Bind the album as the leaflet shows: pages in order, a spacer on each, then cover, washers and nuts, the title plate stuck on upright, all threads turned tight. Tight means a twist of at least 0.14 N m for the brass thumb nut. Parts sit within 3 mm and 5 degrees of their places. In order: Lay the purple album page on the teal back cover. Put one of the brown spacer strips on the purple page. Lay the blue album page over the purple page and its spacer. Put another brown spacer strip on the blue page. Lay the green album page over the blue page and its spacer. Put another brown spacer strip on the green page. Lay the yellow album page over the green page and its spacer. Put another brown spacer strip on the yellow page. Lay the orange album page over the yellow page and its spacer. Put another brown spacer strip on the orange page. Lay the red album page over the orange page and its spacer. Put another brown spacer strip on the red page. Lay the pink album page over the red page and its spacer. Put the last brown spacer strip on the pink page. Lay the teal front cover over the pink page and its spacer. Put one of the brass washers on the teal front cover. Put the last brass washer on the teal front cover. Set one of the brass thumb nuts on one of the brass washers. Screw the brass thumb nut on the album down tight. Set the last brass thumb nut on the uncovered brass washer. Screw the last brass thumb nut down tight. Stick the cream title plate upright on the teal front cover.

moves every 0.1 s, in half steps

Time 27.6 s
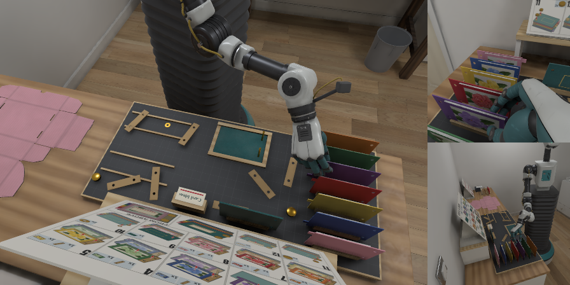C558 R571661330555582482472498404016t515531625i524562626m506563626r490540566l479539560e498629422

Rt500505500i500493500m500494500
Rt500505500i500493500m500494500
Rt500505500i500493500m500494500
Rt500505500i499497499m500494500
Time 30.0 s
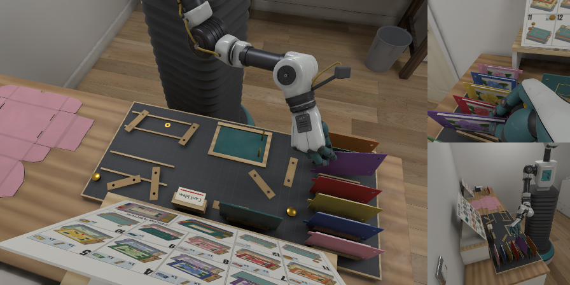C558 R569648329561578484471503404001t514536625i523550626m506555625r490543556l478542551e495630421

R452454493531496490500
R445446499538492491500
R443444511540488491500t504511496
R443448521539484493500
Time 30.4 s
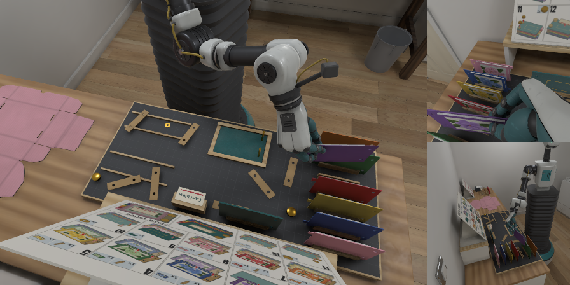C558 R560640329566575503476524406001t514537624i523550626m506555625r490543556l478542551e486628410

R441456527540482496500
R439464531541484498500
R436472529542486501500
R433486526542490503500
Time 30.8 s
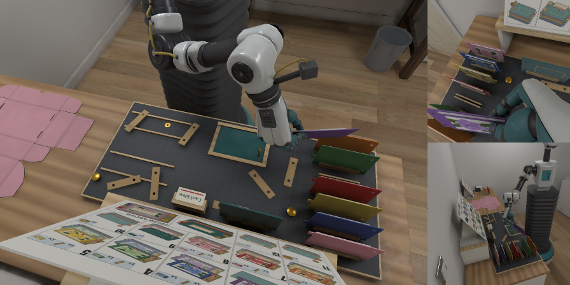C558 R546633336565569532486552416001t514536624i523550626m506554625r490543556l478542551e471623399

R434498518543494505500
R438508511542498507500
R440516505544498508500
R445522505545498504500
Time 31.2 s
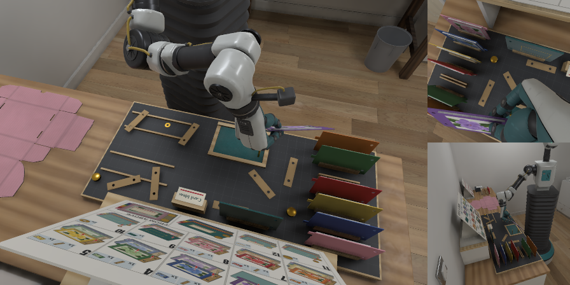C558 R534635339562560551485573433001t514536624i523550626m506554625r490543556l478542551e458616391

R447526506544496502500
R447532510542496496500
R445534516541496494500
R440536523540500491500
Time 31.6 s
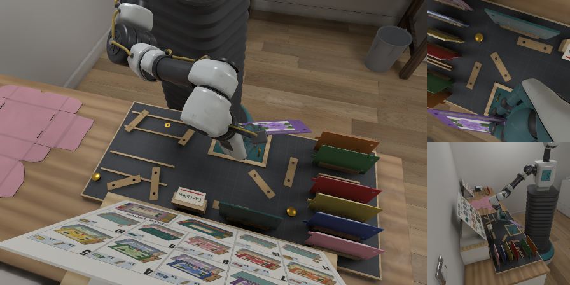C558 R524641342562541567489589456001t515536624i523550626m506554625r490543556l478542551e450610387

R434538529540506489500
R431540532540510491500
R429542535539516493500
R437546538537520492500
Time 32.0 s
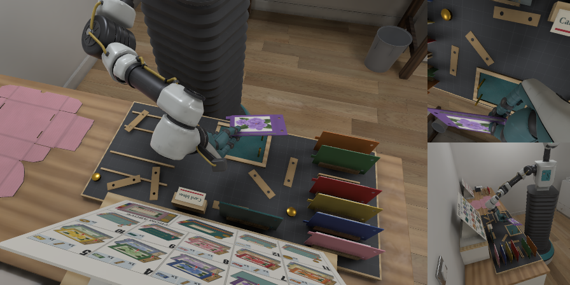C558 R513648347568521570492597479001t515537624i523551626m506554625r490543556l478542551e437606388

R445552539534522494500
R455552534533518493500
R467546530526514495500
R481532523517510496500
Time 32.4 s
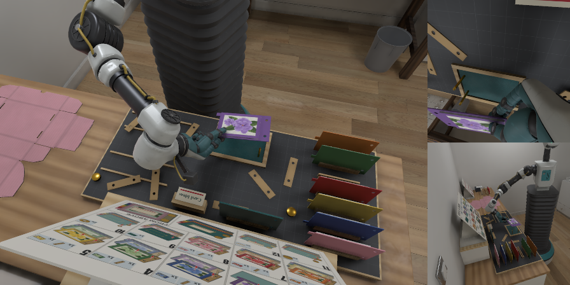C558 R504657353577503564496600501001t515537624i523551626m506554625r490543556l478542551e429605391

R493514512
hold
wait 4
R501498503
hold
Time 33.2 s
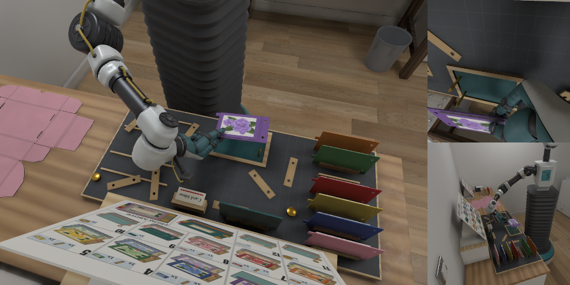C558 R503660354579500562497600504001t515537624i523551626m506554625r490543556l478542551e429606392

hold
hold
R501502503505502504500
R501508503510504508500t503512497i500499500
R499514502512506513500
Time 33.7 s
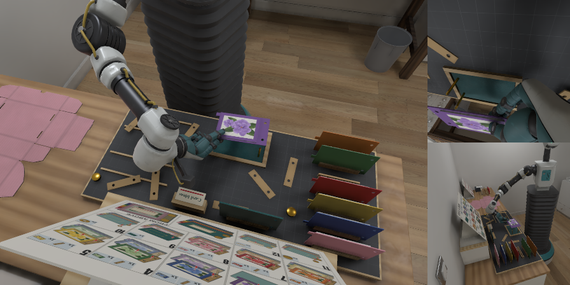C558 R503661354580500561493599508001t515537624i524552626m506554625r490543556l478542551e430607392

R499516502511506515500
R499514504511506515500i499495498
R500512504510506512500
hold
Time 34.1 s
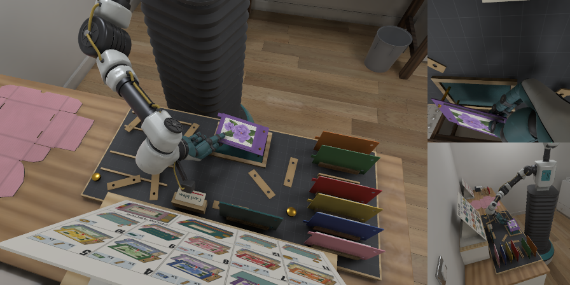C558 R503664354582503557485598516001t516538624i525554627m506555625r490543556l478542551e433609393

hold
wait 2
R501498503
R501502503494498498500
R501506503488496498500
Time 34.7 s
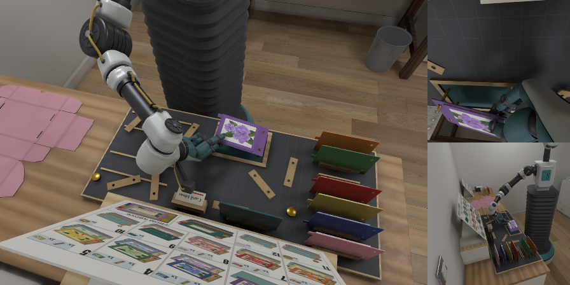C558 R503665354581504558485598514001t516538624i525554626m506555625r490543556l478542551e433610393

R501508503482496496500t500510497
R499508502482498496500
hold
hold
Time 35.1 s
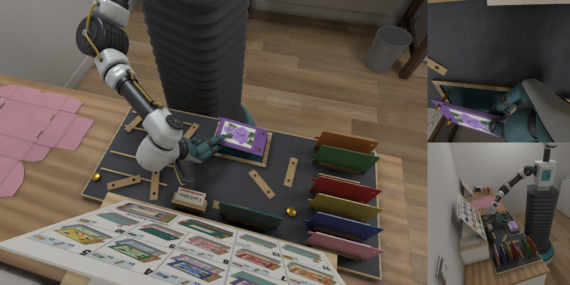C558 R503667354581507559487599505001t516538624i525554626m506555625r490543556l478542551e431609394

R501496503498500499500
hold
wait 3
R501498503501500503500
R504498501500500506500
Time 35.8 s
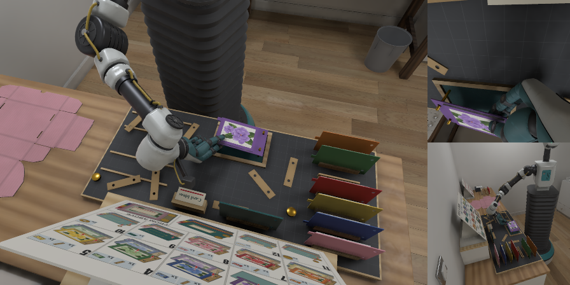C558 R503667354581508559487599505001t516538624i525554626m506555625r490543556l478542551e431609394

R504498501500500511500
R506500500500498517500
R506502500502498522500
R506502500501498520500
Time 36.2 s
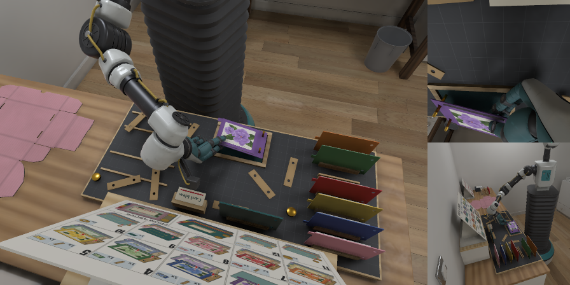C558 R503668354579515559477597505001t516538624i524554626m506555625r490543556l478542551e433611394

R506500500501498515500
R504498501501498509500
hold
hold
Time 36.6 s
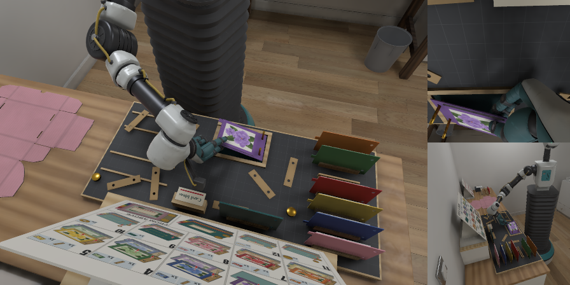C558 R504669354577520560470595506001t516538624i525554626m506555625r490543556l478542551e436612394

R501498503493500506500t500507497i499495498m500497499
R503500503489500513500t500502499i500498499m500499499
R502502505483500522500t500499500i500501500m500501500
R502504507479500526500t500497500i500504500m500503500
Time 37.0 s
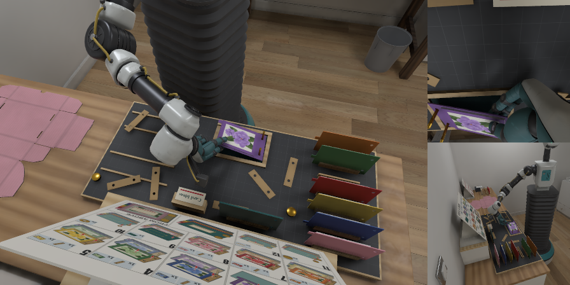C558 R504670354575530559463593500003t515537624i525554626m506556625r490543556l478542551e435612395

R499504508477500528500t500495500i500505500m500505500
R493504508477500528500t500494500i499508500m500506500r500498503l500499504
R484504509481500523500t500497500i499505499m500504500r500497504l500499503
R476502512487500519500r500499505l501498505
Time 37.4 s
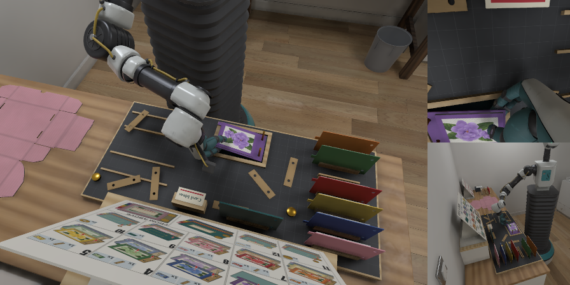C558 R502672355568551553447584487015t515532624i524561626m506562626r490541559l478541553e432614397

R472498513491500512500t500501500r500499503l500500503
R470490512495500509500i500499500l500500503
R467478507496500505500i500499500m500498500r500500502l500500503
R469468503497500503500r500500502l500500502
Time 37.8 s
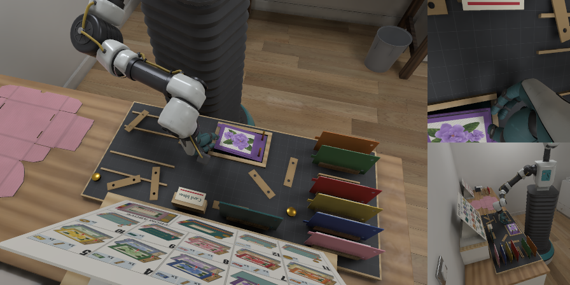C558 R496671357564558550441579484014t515533624i524561625m506562625r490540562l478540557e425609397

R476462502m500499500r500500502
R484464503r500500502l501500501
R491476501r500500502
R497488501r500500502
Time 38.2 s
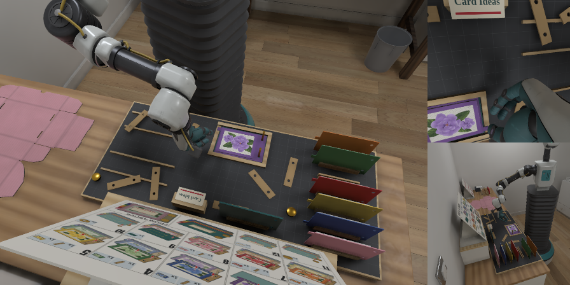C558 R492665357564559550441579483013t515533624i524561625m506561625r490540565l479540559e418597393

Rl500499501
hold
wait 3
R500498500
hold
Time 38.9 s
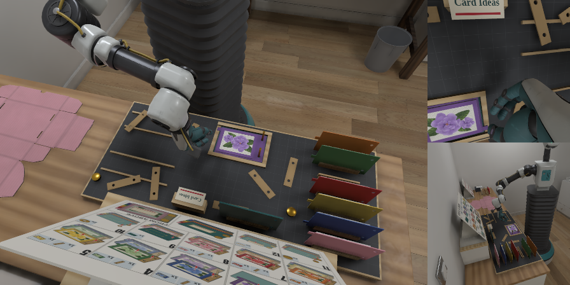C558 R492665357564558550441579483013t515533624i524561625m506561625r490540566l478539560e418596393

R500498500
hold
hold
R501496496495492502500t500503499i500499500m500498499
R501496492490484503500t501516495i499493498m500492497r500500498l501500498
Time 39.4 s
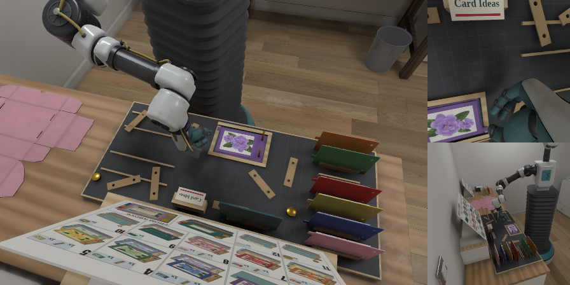C558 R492665356563559550441579481012t515533624i524561625m506561625r490540566l478539560e419597393

R501496485485476505500t500504499i500498499m500498499r499500500l501500500
R503496482483470506500t502515494i499493497m500493497r500500498l500500498
R503496480479464509500t499495503i500500502m500500502r500500501l500500501
R503494480479462509500t500504499i499498500m500497499r501500500l500500499
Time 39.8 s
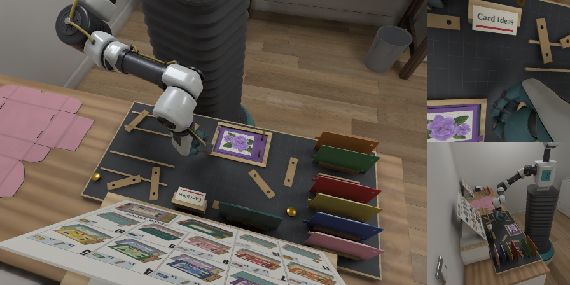C558 R492665353553566554443574465000t516545621i523555623m506554623r490540565l479539558e423604394

R503494480479464511500t501509496i499494498m499495498r500500497l501500497
R504494478479464511500t500495501i501501500m500502501r500500501l500500501
R506496479479464511500t499493503l500500502
R506496479479464511500r500500502l500500502
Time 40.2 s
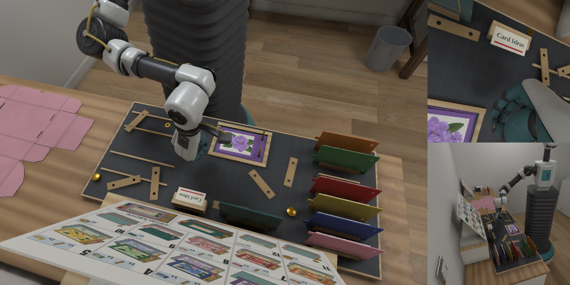C558 R491665349534577555450564442000t515542622i523555624m506554624r490540565l479539558e431612396

R505496481479464511500r500500501
R505496481479464511500
R507496481481462512500
R508496479481464512500
